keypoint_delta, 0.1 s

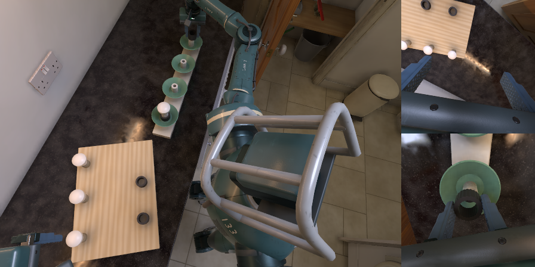R 14 780 836, 2 100 2, -100 2 0, 41. L -212 428 -80, 0 100 0, 13 0 -99, 110. Base. Camera 903, 6 92 39, 100 -7 0

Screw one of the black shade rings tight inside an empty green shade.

R495505497496501499505501499 L500500500 B500500500
